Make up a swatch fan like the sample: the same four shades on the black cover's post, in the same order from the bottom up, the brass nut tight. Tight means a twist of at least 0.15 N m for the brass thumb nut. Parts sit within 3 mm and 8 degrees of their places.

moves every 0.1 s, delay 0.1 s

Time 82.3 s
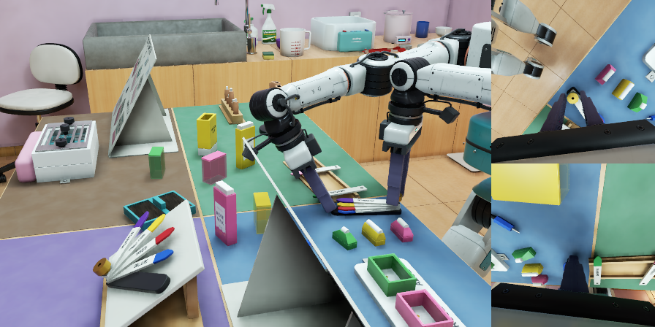C523 R544629484550586500498501600000e571566527 L578624484500600500450500413034e624552425

L500501500500478500500
L500501499500457500500
L500500499500447500500
L499500500500445500500
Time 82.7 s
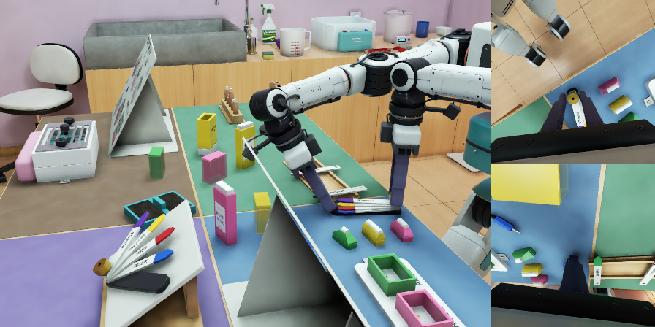C523 R544629484550586500498501600000e571566527 L578624484500600500491500400034e624552425

L499500500500445500500
L500500500500446500500
L500500500500446500500e501492501
L500501500501446500500
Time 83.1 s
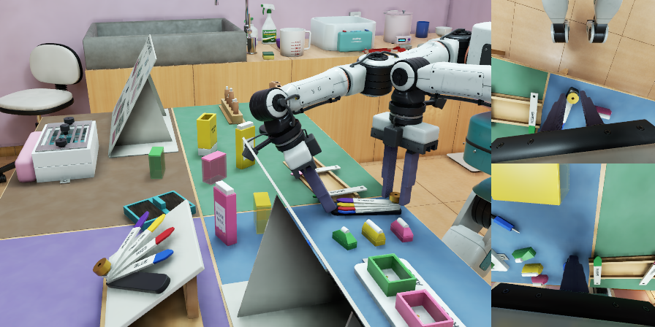C523 R544629484550586500498501600000e571566527 L578624484500600500567500426034e624550425

L499501500501445500500
L499500500500445500500
L499500500500446500500
L500500500500446500500e501491502
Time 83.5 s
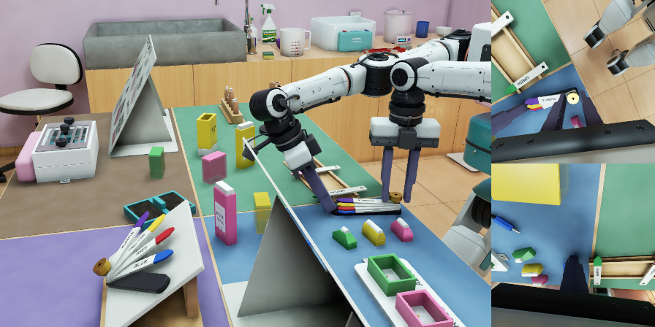C523 R544629484550586500498501600000e571566526 L578624484500600500600500499034e625547426

L500500499500445500500
L500501500500446500500
L499501500500446500500
L499500500500445500500
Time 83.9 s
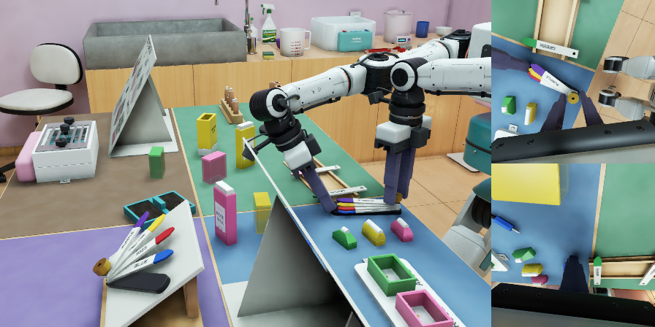C523 R544629484550586500498501600000e571566526 L578624484500600500569500572034e625544427

L499500500500445500500
L500500500500446500500e502488503
L500501500500446500500
L500500500500446501500
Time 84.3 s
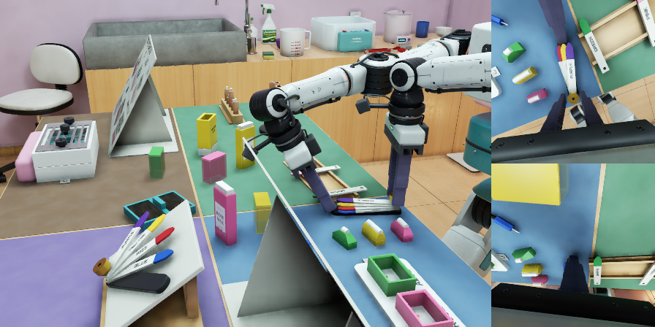C523 R544629484550586500498501600000e571566526 L578624484500600500494500600034e625540428

L500500500500446500500
L499500500500446500500
L499501500500445500500
L499500500500445500500
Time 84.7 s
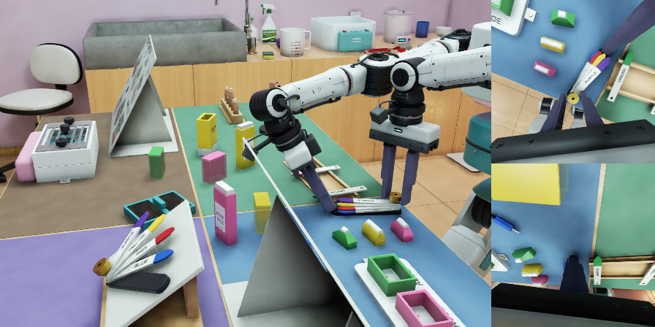C523 R544629484550586500498501600000e571566526 L578624484500600500423500563034e626536430

L500500500500446500500
L499500499500446500500e503485509
L500501500500446500500
L499500500500449500500
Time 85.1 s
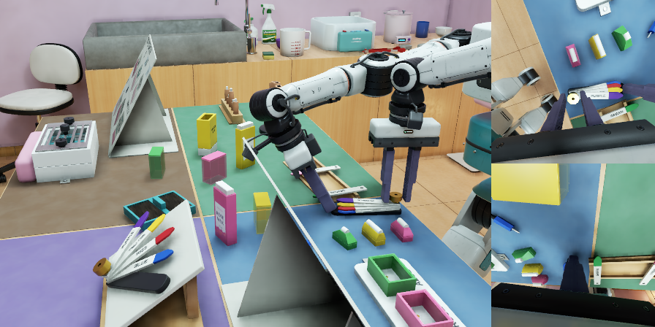C523 R544629484550586500498501600000e571566526 L578624484500600500401500486034e627530433

L500500500500468500500
hold
hold
L500501499500500500466
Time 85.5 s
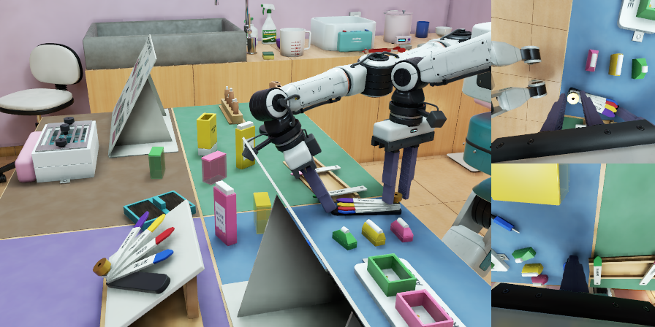C523 R544629484550586500498501600000e571566526 L578624484500600500413499450034e628527436

hold
L499500500
hold
hold
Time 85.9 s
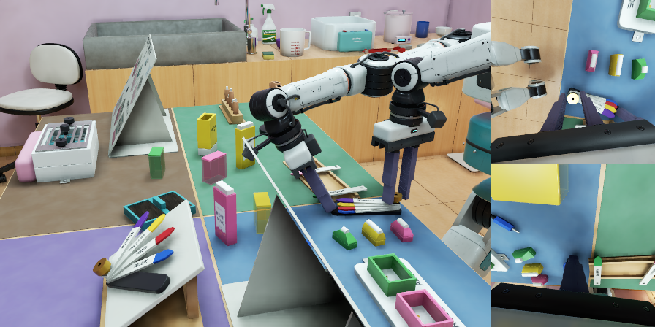C523 R544629484550586500498501600000e571566526 L578624484499600500414499450027e628527436

hold
L499501500500502499500
L499501500500509499500
L500502500500518500500
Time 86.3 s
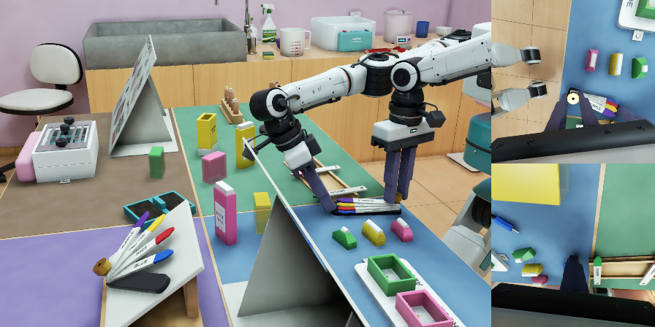C523 R544629484550587500498501600000e571566526 L578624484500600500412500452025e627527436

L500502500500532500500
L500502500500546500500
L500502500500552500500
L500502500500553500500
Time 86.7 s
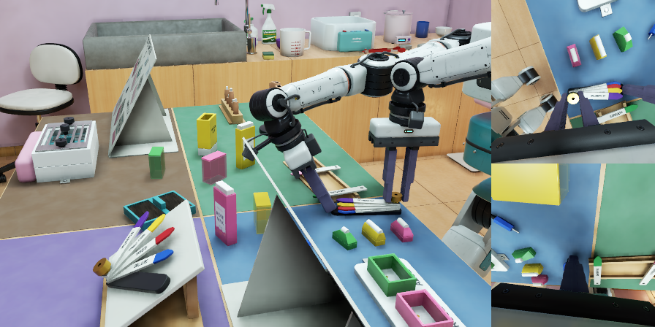C523 R544629484550586500498501600000e571566526 L578624484500600500400500505025e627530434

L500502500500553500500
L500502500500553499500
L500501500500553499500
L500501500500553500500
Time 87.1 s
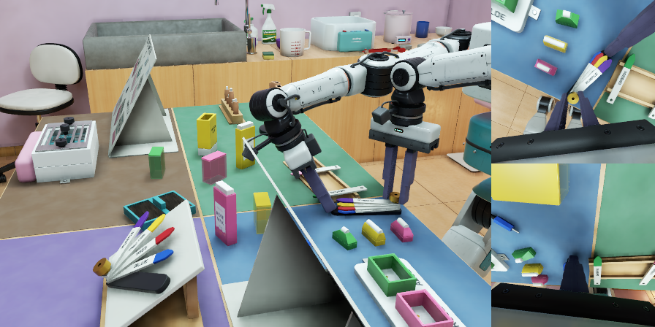C523 R544629484550586500498501600000e571566526 L578624484500600500433500574025e626535430

L500501500500553500500
L500501500500553499500
L500501500500553499500
L500501499500553500500e499505498
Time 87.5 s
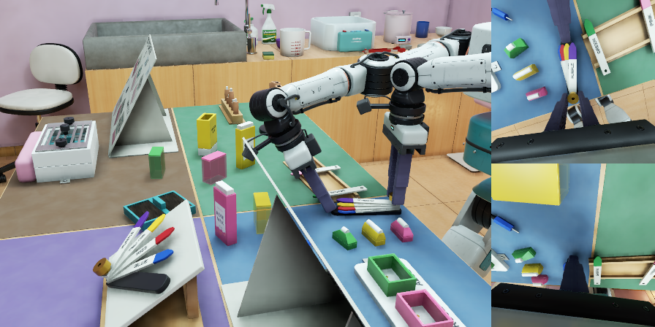C523 R544629484550586500498501600000e571566526 L578624484500600500507500600025e625540428

Re498501503 L500501499500553500500
L500501499500553500500
L500501500500553500500
L500501500500553500500
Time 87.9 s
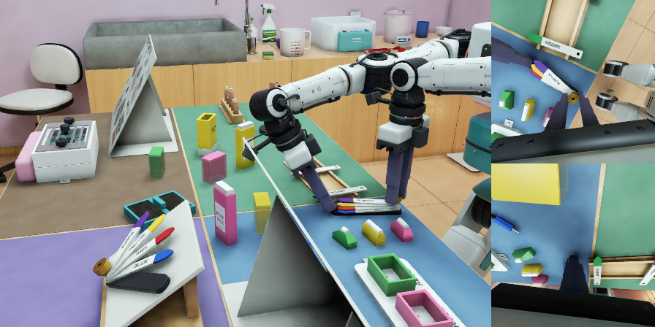C523 R544629484550586500498501600000e571566527 L578624484500600500576500564025e625543427

L500501500500552500500
L500501500500552500500
L499501500500553500500
L499501500500553500500
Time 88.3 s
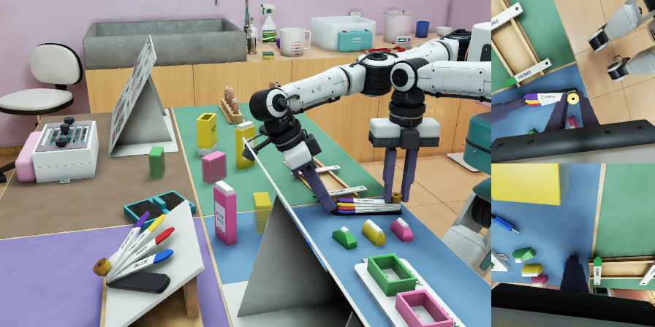C523 R544629484550586500498501600000e571566527 L578624484500600500600500491025e625547426

L499501500500553500500
L499501500500553500500
L499501500500553500500e500502499
L499501500500552500500
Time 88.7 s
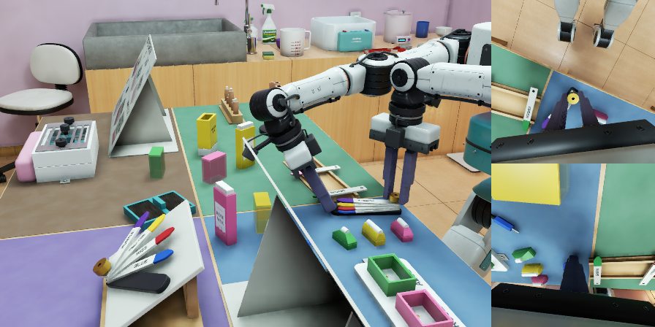C523 R544629484550587500498501600000e571566527 L578624484500600500563500422025e624550425

L499501500500552500500
L499501500500553500500
L499501500500553500500
L499501500500549500500
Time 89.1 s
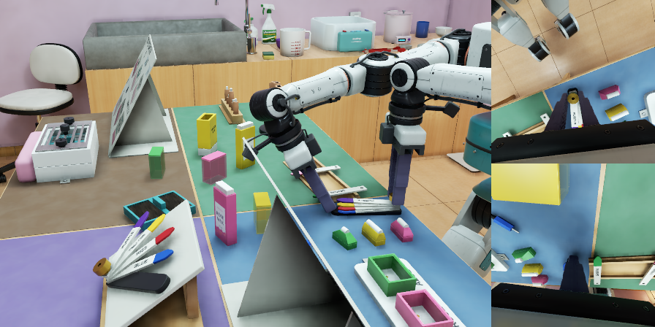C523 R544629484550587500498501600000e571566527 L578624484500600500488500401025e624552425

L499501500500531500500
hold
hold
hold
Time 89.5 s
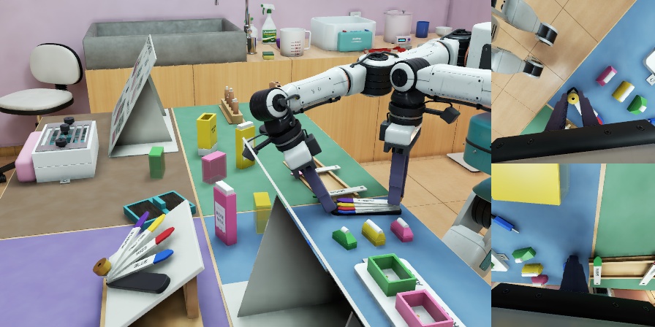C523 R544629484550587500498501600000e571566527 L578624484500600500453500412025e624553425

L499501500500500500510
L499501500500500500509
hold
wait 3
L500500500500488500500
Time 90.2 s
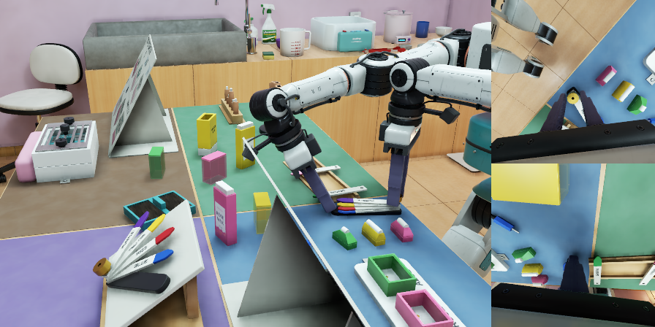C523 R544629484550586500498501600000e571566527 L578624484500600500453500412034e624553425

L500500500500468500500
L500500500500453500500
L500500500500448500500e501492500
L500500500500448500500
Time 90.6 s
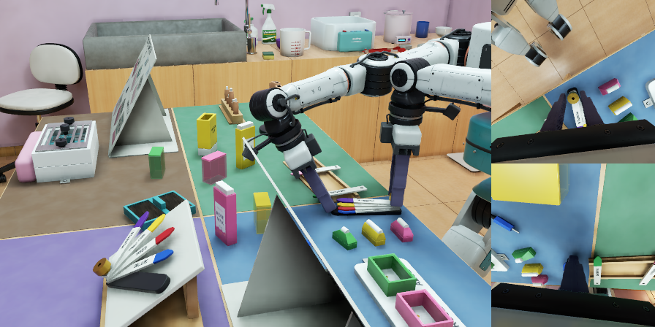C523 R544629484550586500498501600000e571566527 L578624484500600500493500400034e624552425

L499501500500448500500
L499501500500448500500
L500500500500448500500
L500500500501448500500
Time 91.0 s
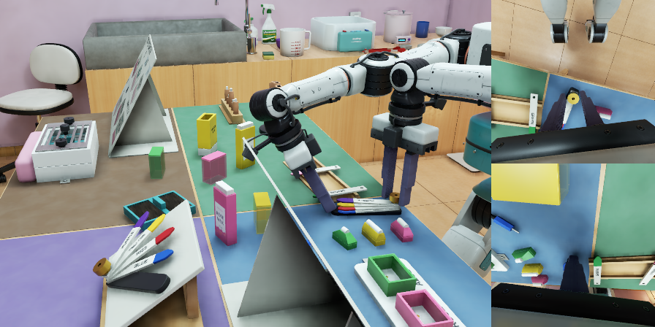C523 R544629484550586500498501600000e571566526 L578624484500600499566500425034e624550426

L499500500501449500500
L499500499500448500500e501492501
L500501500500448500500
L500501500500448500500
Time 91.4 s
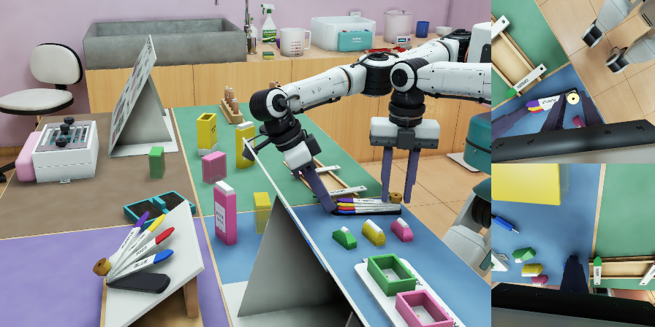C523 R544629484550586500498501600000e571566526 L578624484500600500600500493034e625547426

L499500500500448500500
L499500500500448500500
L500501500500448500500e501491502
L500500500500448500500
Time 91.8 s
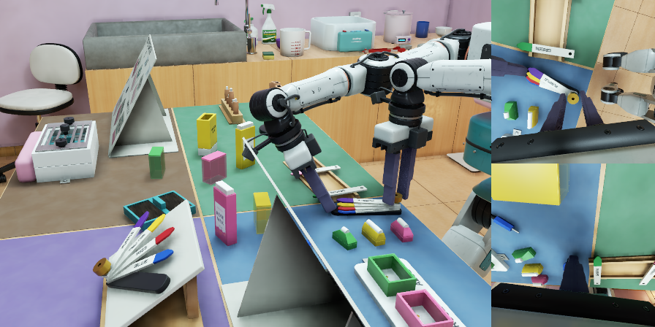C523 R544629484550586500498501600000e571566526 L578624484500600500575500566034e625545427

L499500500500448500500
L499500500500448500500
L500500499500449500500
L500500499500449500500
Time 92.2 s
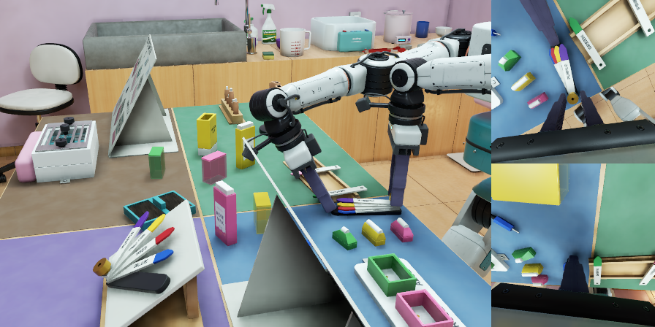C523 R544629484550586500498501600000e571566526 L578624484500600500507500600034e625541428

L499501500500448500500e502488505
Re498502503 L499501500500448500500
L500500500500448500500
L500500500500460500500
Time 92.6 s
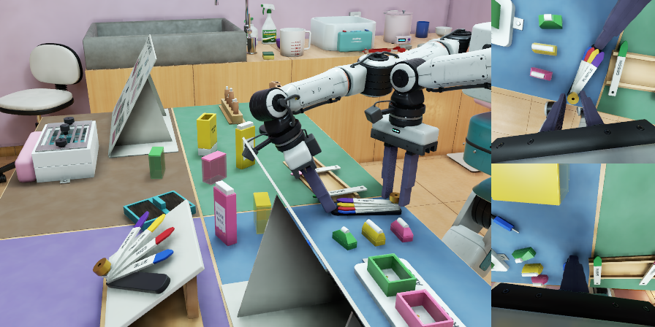C523 R544629484550586500498501600000e571566527 L578624484500600500435500576034e626536430

L499500500500481500500
L499500500500495500500
hold
L500501500500500500466
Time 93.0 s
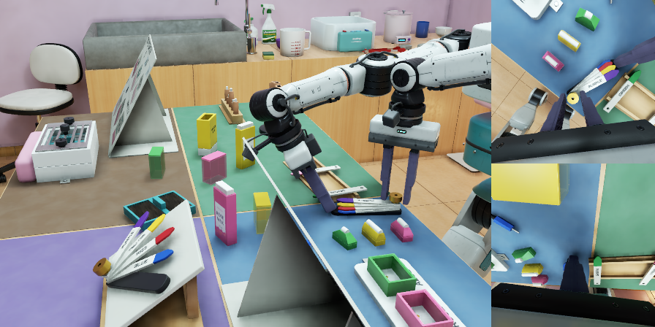C523 R544629484550586500498501600000e571566527 L578624484500600500412500547034e626534431

L500501500
hold
hold
hold
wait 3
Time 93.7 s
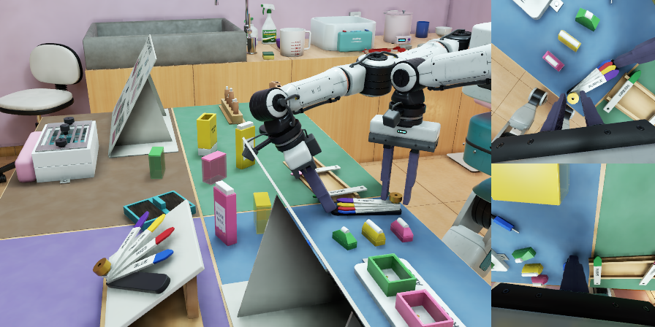C523 R544629484550586500498501600000e571566527 L578624484500600500412500547026e626534431

hold
hold
L499500500500505500500
L499501500500513500500
L499501500500524500500
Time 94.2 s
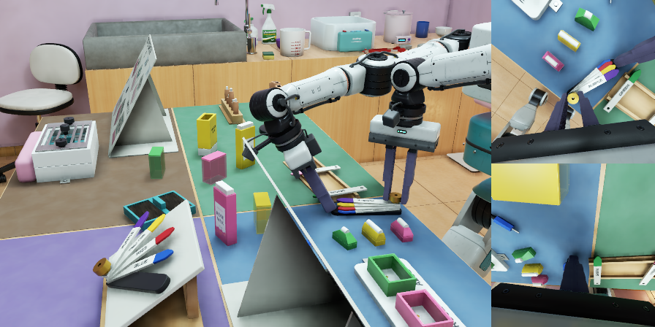C523 R544629484550586500498501600000e571566527 L578624484500600500413500549025e626534431

L499501500500538500500
L499501500500546500500
L499501500500548500500
L499501500500549500500
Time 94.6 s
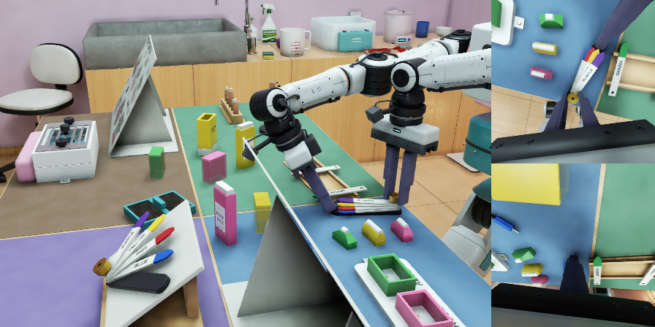C523 R544629484550587500498501600000e571566527 L578624484500600500449500586025e626538429

L499501500500549500500
L499501500500549500500
L499501500500549500500
L499501500500549500500e499504499
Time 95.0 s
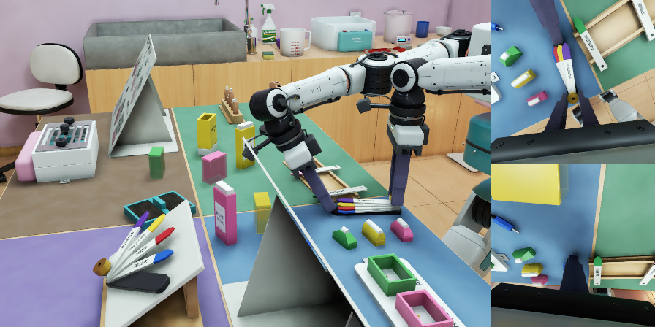C523 R544629484550587500498501600000e571566527 L578624484500600500520500598025e625542427

L499501500500549500500
L499501500500549500500
L499501500500549500500
L499500500500549500500
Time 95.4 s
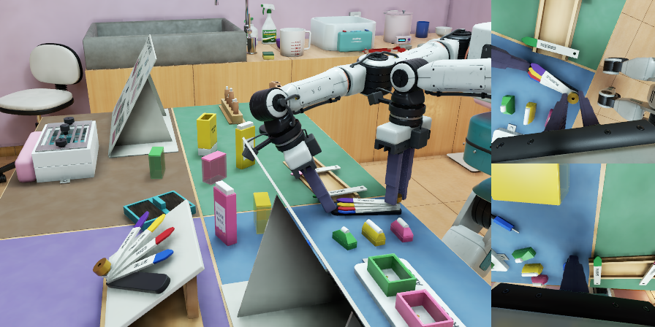C523 R544629484550587500498501600000e571566527 L578624484500600500581500559025e625545427

L499500500500549500500
L499501500500549500500
L499500500500549500500
L499500500500538500500
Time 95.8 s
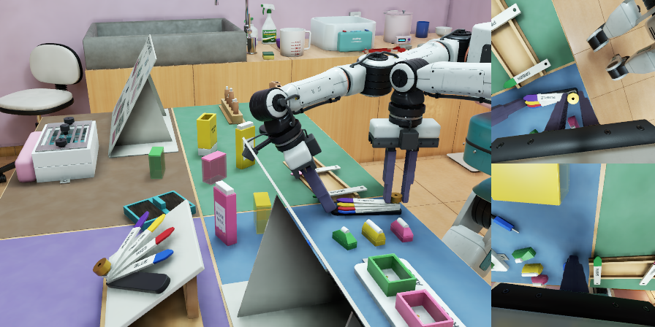C523 R544629484550587500498501600000e571566527 L578624484500600500599500490025e625548426

L500501501500519500500
hold
hold
L500500501500510500500
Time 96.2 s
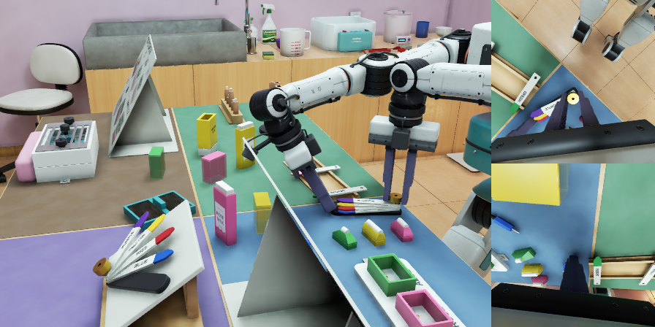C523 R544629484550587500498501600000e571566527 L578624484500600500590500457025e625549425

L499500501500517500500
L500500501500513500500
hold
hold
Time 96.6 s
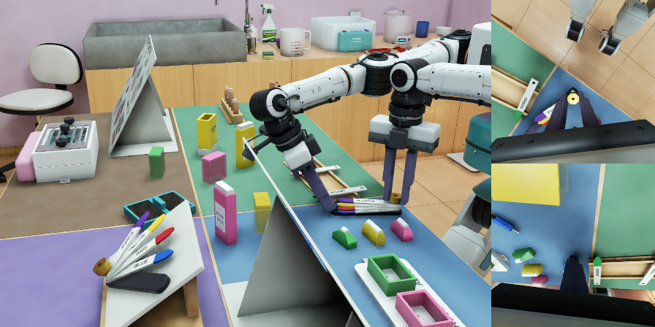C523 R544629484550587501498501600000e571566527 L578624483500600499583500444025e624549425

L499501502501501500516
hold
hold
hold
hold
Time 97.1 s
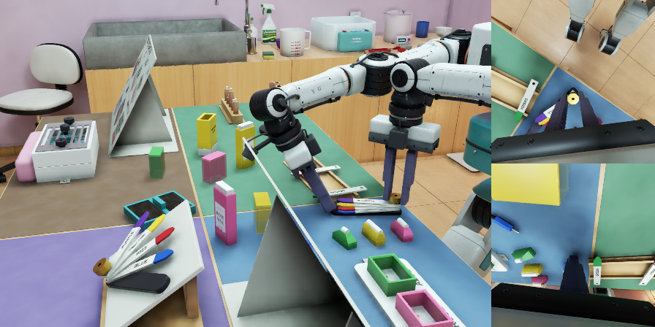C523 R544629484550587501498501600000e571566527 L578624484500600500582500443029e624550425

L500501500500501500500
R499504500501500501500 L500499500
R498500499501500502500e493496512 L500495499
R496495499501500504500e485490525 L500490499
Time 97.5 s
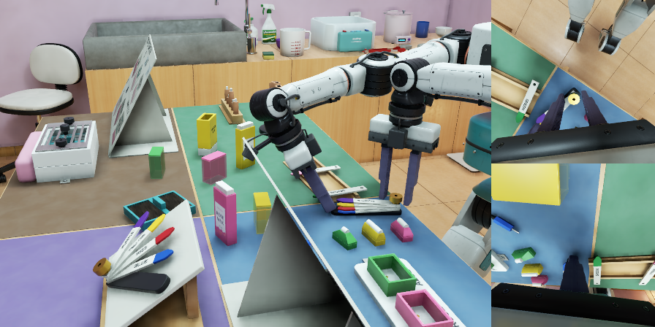C523 R544629484550587501498500600000e571566527 L578624484500600500582500442041e624550425

R496485501500500507500e479484537 L501482498e503486500
R497476504499500509500 L502475496e504482499
R495471507499500510500 L504471493e506485495
R495472515500500509500 L508472487e511487489
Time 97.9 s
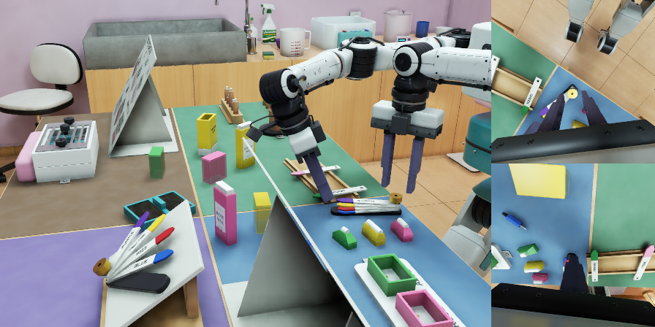C523 R542621485539592501497500600000e564560540 L578615483500600500582500442041e626544425

R494470521500500508540 L510470480e515485485
R493469525499500508500 L512470477
R493471524499500507500 L512471477
R493475522500500506500 L511475479
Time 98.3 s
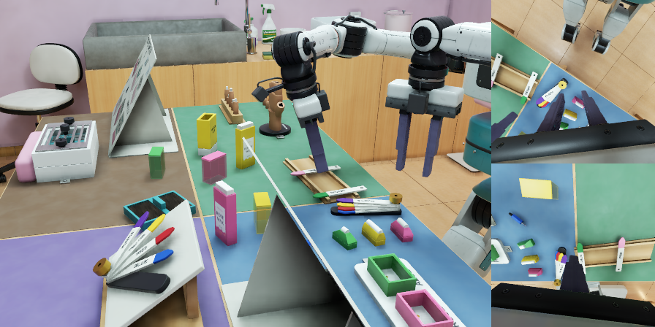C523 R539608494526596500498500600004e560550556 L583602474499600500582501443041e632539419

R495480518501500504500 L509480484
R497488511500500502500 L506488490
R499495505500500501500 L503495495
hold
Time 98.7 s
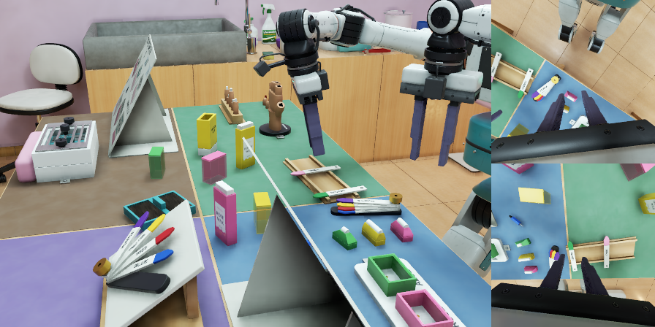C523 R537601500521598500498500600040e560545565 L586595468500600500582500443041e638535414

R500500500
L500500500
hold
hold
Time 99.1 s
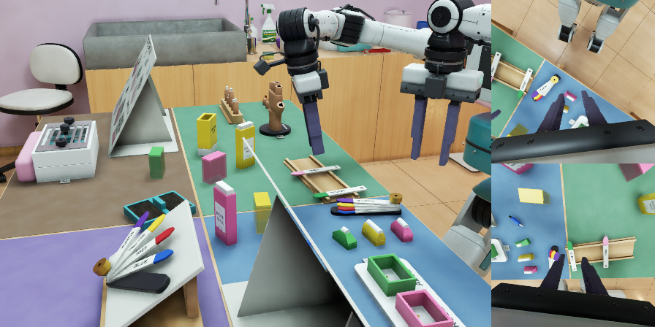C523 R537601500521598500498500600040e560545565 L586594468500600500582500443041e638535414

hold
hold
hold
hold
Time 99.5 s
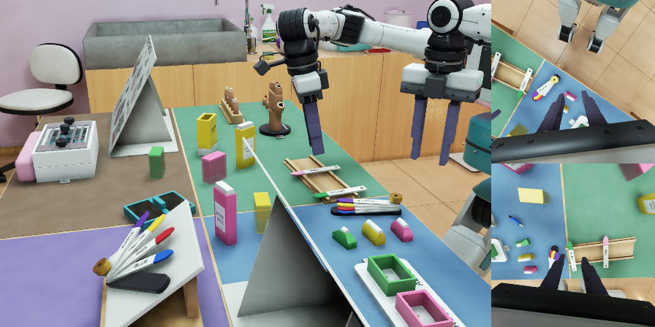C523 R537601500521598500498500600040e560545565 L586594468500600500582500443041e638535414

hold
hold
hold
hold
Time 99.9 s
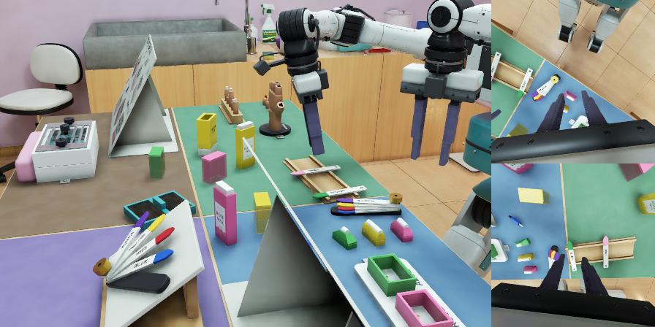C523 R537601500521598500498500600040e560545565 L586594468500600500582500443041e638535414

done
